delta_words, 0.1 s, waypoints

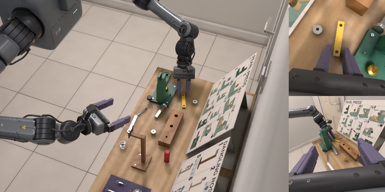R -98 1057 855, 77 21 61, 62 0 -78, 94. L 175 1296 1154, -1 85 -53, -100 0 2, 30. Base. Camera 2114, 0 75 66, 100 0 0

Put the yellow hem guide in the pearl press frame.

R right 0 L close 30 B500500500
